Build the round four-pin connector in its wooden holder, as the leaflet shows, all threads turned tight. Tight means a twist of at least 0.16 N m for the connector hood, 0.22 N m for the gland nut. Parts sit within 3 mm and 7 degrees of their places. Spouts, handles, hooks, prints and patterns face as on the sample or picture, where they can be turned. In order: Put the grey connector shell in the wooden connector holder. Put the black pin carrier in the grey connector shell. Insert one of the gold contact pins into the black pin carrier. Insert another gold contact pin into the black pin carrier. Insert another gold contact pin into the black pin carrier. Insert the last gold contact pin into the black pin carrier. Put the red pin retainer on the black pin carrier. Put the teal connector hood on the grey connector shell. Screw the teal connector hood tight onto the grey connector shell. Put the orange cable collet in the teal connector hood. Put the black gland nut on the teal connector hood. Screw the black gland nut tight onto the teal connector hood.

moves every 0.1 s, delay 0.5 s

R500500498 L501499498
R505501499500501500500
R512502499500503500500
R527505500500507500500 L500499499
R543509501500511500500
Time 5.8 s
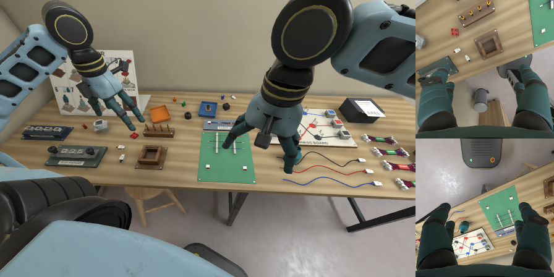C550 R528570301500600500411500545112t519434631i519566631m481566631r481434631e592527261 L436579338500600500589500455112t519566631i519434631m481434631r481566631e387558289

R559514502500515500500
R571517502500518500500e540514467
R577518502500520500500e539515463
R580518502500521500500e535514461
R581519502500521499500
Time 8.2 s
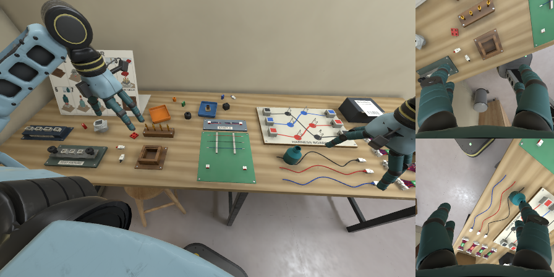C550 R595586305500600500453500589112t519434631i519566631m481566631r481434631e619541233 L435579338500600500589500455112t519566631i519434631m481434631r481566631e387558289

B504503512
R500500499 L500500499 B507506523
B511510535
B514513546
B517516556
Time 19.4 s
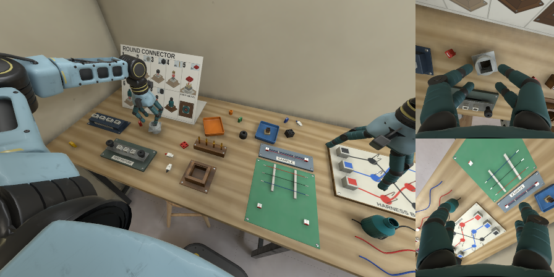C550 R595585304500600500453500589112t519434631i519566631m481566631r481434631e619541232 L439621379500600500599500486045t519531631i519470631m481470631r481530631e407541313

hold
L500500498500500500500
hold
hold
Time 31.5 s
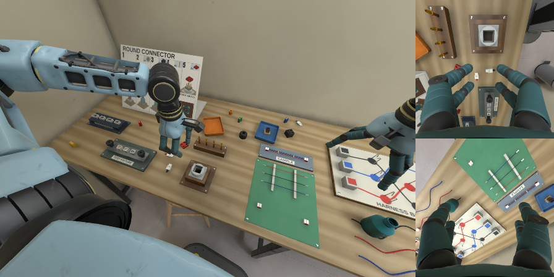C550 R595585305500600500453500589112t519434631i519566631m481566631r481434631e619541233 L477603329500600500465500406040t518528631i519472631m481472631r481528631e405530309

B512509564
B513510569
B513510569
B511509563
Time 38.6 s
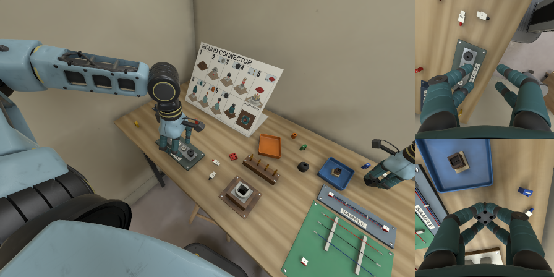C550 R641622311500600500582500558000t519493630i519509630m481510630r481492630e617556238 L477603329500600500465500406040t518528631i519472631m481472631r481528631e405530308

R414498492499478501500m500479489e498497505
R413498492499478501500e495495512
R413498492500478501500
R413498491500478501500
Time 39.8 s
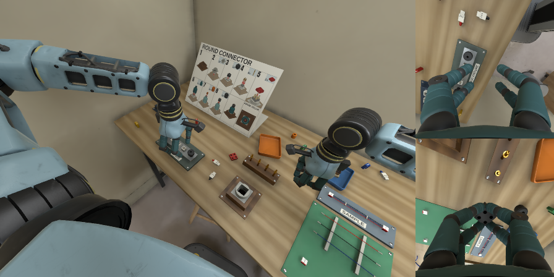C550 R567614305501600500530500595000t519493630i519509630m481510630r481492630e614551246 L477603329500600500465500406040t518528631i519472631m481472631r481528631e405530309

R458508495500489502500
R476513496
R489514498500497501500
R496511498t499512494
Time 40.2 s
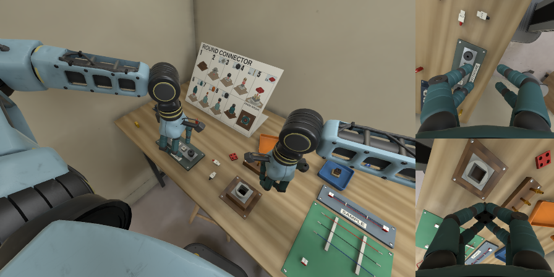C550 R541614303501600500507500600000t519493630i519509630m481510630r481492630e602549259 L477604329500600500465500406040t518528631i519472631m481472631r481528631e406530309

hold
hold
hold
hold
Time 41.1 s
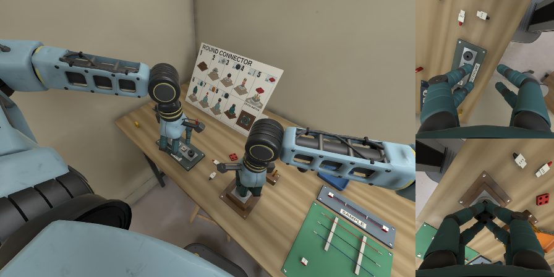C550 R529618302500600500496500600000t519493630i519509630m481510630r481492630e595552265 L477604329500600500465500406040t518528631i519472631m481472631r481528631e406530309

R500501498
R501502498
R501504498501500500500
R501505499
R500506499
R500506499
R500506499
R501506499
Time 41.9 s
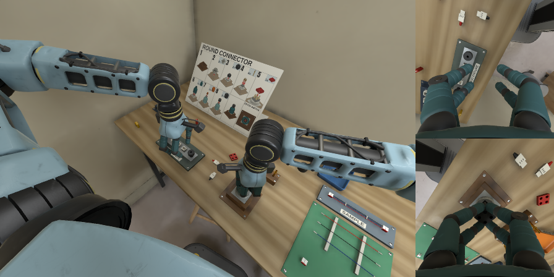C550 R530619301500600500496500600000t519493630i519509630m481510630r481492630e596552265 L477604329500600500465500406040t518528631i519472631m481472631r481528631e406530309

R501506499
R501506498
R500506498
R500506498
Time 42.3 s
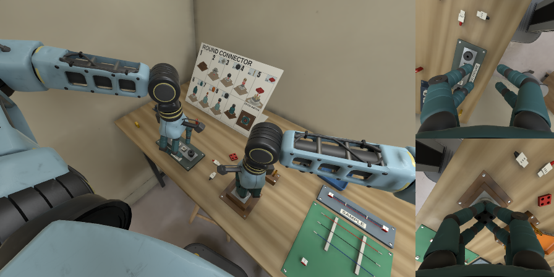C550 R529621302500600500496500600000t519493630i519509630m481510630r481492630e596553265 L477604329500600500465500406040t518528631i519472631m481472631r481528631e406530309

R500504499
hold
hold
Rt499509497i501483492m501484492r501516492
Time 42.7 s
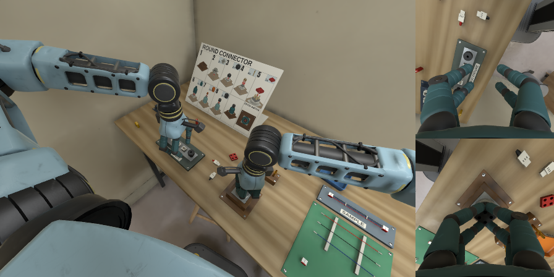C550 R530623302500600500496500600000t519493630i519509630m481510630r481492630e596555265 L477604329500600500465500406040t518528631i519472631m481472631r481528631e406530309

Rt500503499i500494498m500494498r500506498
Rt500499500i500501500m500501500r500499500
Rt500497500i500503500m500503500r500497500
Rt500496500i500504500m500504500r500495500
Rr500496500
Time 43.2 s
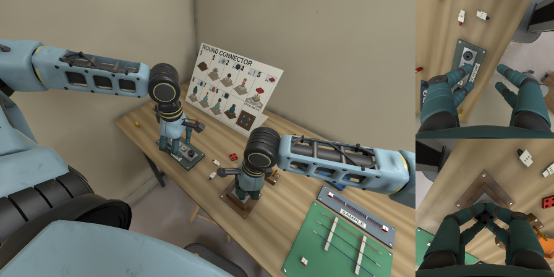C550 R530624302500600500496500600000t519493630i519509630m481510630r481492630e595555265 L477604329500600500465500406040t518528631i519472631m481472631r481528631e406530309

Rt500497500i500503500
Ri500503500m500502500r500497500
Rt500498500i500503500
Rt500498500m500502500
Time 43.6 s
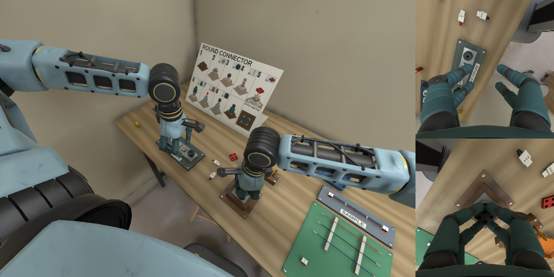C550 R530624302500600501496499600004t519490630i519511630m481512630r481490630e595555265 L477604329500600500465500406040t518528631i519472631m481472631r481528631e406530309

hold
hold
hold
R500489499t500495501i500504501m500505500r500495501
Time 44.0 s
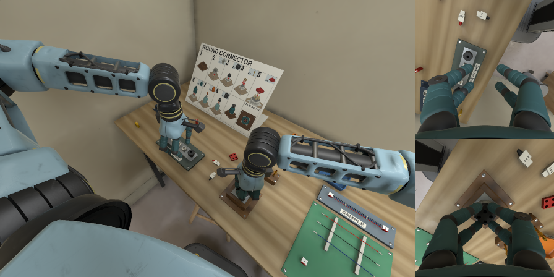C550 R530624302500600500496500600010t519488630i519514630m481514630r481487630e595555265 L477604329500600500465500406040t518528631i519472631m481472631r481528631e406530309

R501477499500501500500t499494501i500505501m500506501r500494502
R506471501500503500500t499496501i500503501m500502501r500496501
R514474503500506500500t500499501
R527483509500511500500
R542491515500517500500
R555496521500522500500
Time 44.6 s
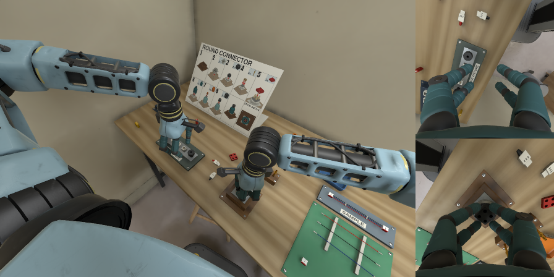C550 R529622302500600501496499600017t519483630i519517630m481518630r481484630e596554265 L477604329500600500465500406040t518528631i519472631m481472631r481528631e406530308

R563498524500526500500
R564499524500526500500e518498482
R559500522500524499500
R546503516500519499500
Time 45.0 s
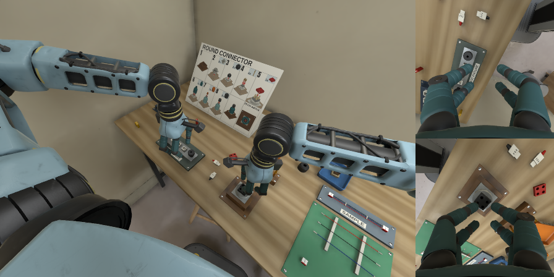C550 R537615304500600500507500600019t519482631i519518631m481518631r481482631e600551262 L477604329500600500465500406040t518528631i519472631m481472631r481528631e406530309

R532507511500513499500
R517516505
R508522502
R503523500
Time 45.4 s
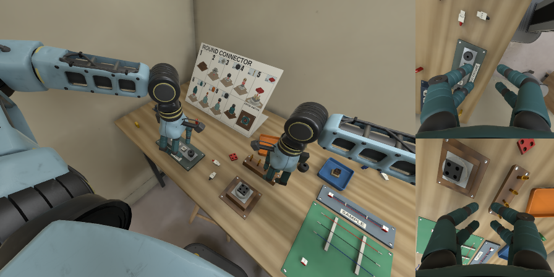C550 R556615313499600500534500594019t519482631i519518631m481518631r481482631e606551255 L477604329500600500465500406040t518528631i519472631m481472631r481528631e405530309

R501518499
R500511499
hold
hold
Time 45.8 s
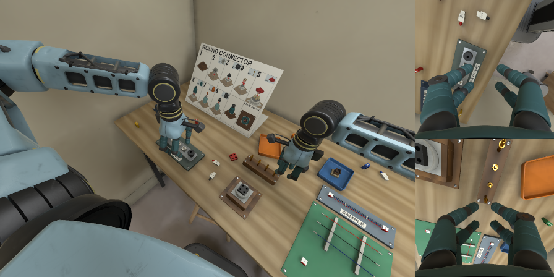C550 R564619316500600499545500589019t519482631i519518631m481518631r481482631e608553254 L477604329500600500465500406040t518528631i519472631m481472631r481528631e405530308

hold
hold
hold
hold
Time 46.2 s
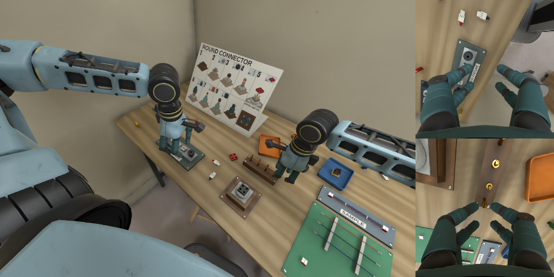C550 R564624316500600500545500589019t519482631i519518631m481518631r481482631e607555254 L477604329500600500465500406040t518528631i519472631m481472631r481528631e405530308

hold
Rt500506500i500495500m500495500r500505500
R500500498
Rt500506500i500495500
Rt500506500i500495500m500495500r500505500
Rt500506500i500495500m500495500r500505500
Rt500506500i500495500r500505500
Rt500501500i500499500m500495500r500505500
Rm500495500r500505500
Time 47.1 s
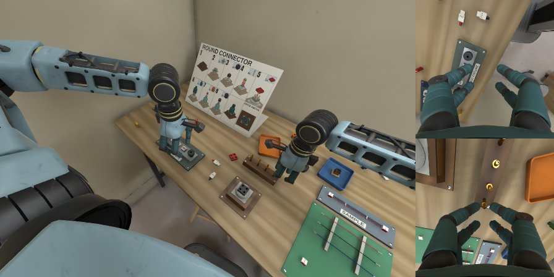C550 R564624316500600500545500589011t519487631i519515631m481514631r481485631e608555254 L477604329500600500465500406040t518528631i519472631m481472631r481528631e405530308

Ri500500499r500505500
Rt500505498i500495498m500498499r500502499
Rt500508497i500490497m500494497r500506497
Rt500511495i500486494m500489494r500511494
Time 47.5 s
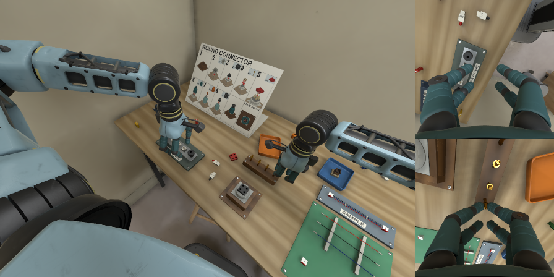C550 R564624316500600500545500589003t519492632i519511632m481510631r481490631e608555254 L477604329500600500465500406040t518528631i519472631m481472631r481528631e405530309

Ri500485494m500489494r500511494
Rr500511494
R500499499i500485493
hold
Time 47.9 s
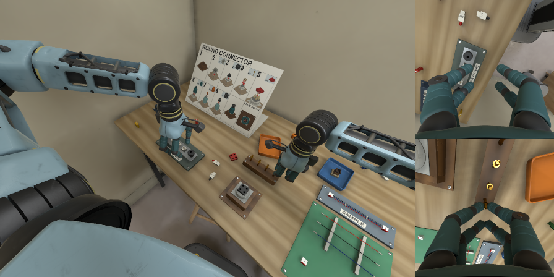C550 R564624316500600500545500589003t519493631i519512631m481507631r481493631e608555254 L477604329500600500465500406040t518528631i519472631m481472631r481528631e405530308

hold
R500487499
R500474499
R500457499
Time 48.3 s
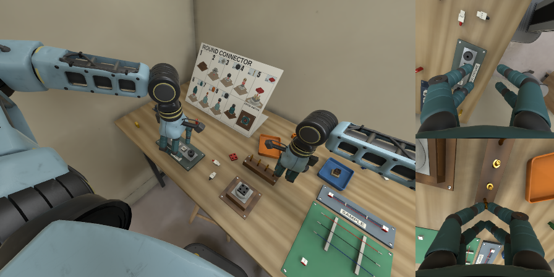C550 R564624316500600500545500589001t519494631i519511631m481506630r481495630e608555254 L477604329500600500465500406040t518528631i519472631m481472631r481528631e405530308

R499449498e500477499
R492454495500497500500e499477499
R481467491500492500500
R462479483500483500500
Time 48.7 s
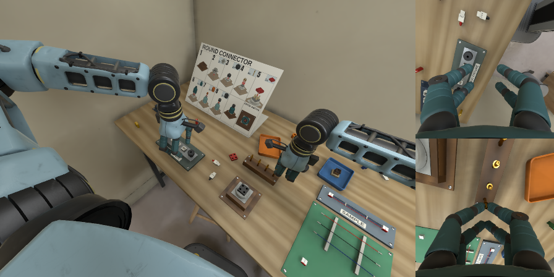C550 R564621316500600500545500589001t519494631i519511631m481506630r481495630e608554254 L477604329500600500465500406040t518528631i519472631m481472631r481528631e405530308

R445485476500475500500
R433488471500469500500
R430490469499468500500
R442496473499473501500
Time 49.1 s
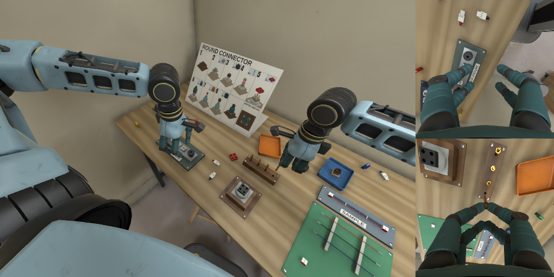C550 R562606315500600500542500591001t519494631i519511631m481506630r481495630e608547253 L477603329500600500465500406040t518528631i519472631m481472631r481528631e405530308

R457502480499480501500
R476509488500488501500
R489512494
R497510497
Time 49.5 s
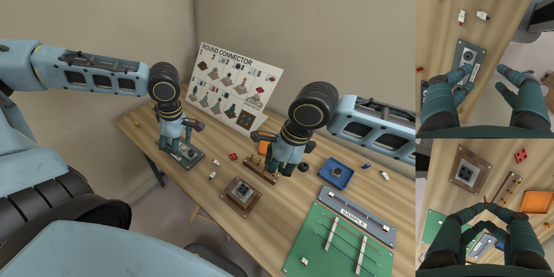C550 R543601307501600500513499599001t519494631i519511631m481506630r481495630e602545259 L477603329500600500465500406040t518528631i519472631m481472631r481528631e405530308

hold
R500502498
hold
hold
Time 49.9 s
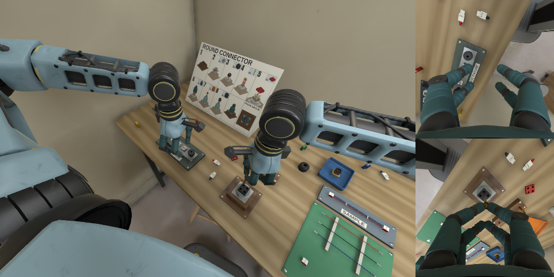C550 R532603302501600500495500600001t519494631i519511631m481506630r481495630e598546263 L477603329500600500465500406040t518528631i519472631m481472631r481528631e406530308

hold
hold
hold
hold
R501500499
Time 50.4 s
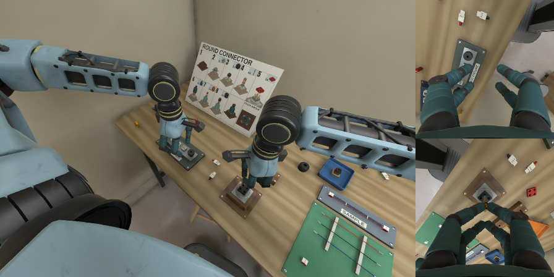C550 R532605302500600500495500600001t519494631i519511631m481506630r481495630e598546263 L477603329500600500465500406040t518528631i519472631m481472631r481528631e405530308

R501501499
R501503500e500498500
R501505499
R500506499
R500507499
R500507499t500508497
R501505499
R501504498
R501503498
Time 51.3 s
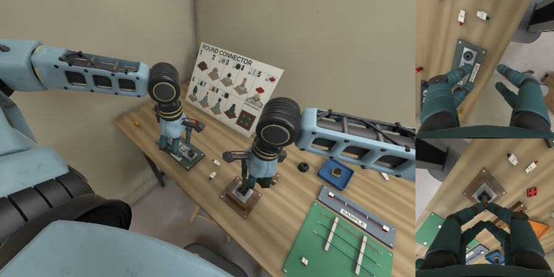C550 R532607302500600500495500600001t519494631i519511631m481506630r481495630e598547263 L477603329500600500465500406040t518528631i519472631m481472631r481528631e406530308

R500503498
R500502499
R500502499
R500503499
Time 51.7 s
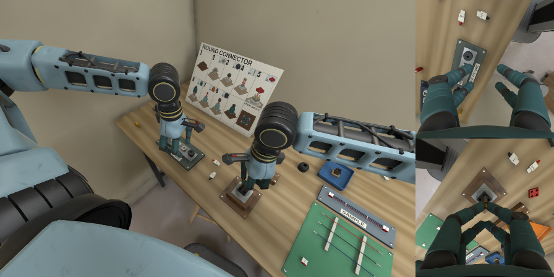C550 R532609302500600500495500600001t519494631i519510631m481506630r481495630e598548263 L477603329500600500465500406040t518528631i519472631m481472631r481528631e406530308

R501504499
R501499499
hold
hold
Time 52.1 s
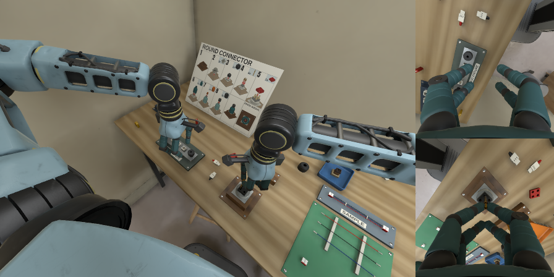C550 R532609302500600500495500600001t519494631i519510631m481506630r481495630e598548263 L477603329500600500465500406040t518528631i519472631m481472631r481528631e406530309

hold
hold
hold
R500498499
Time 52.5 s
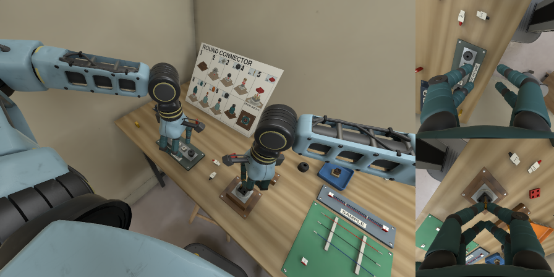C550 R532609302500600500495500600000t519493631i519510631m481506630r481495630e598548263 L477603329500600500465500406040t518528631i519472631m481472631r481528631e406530309

R500496499
R500494499
R501493498
R501495498
hold
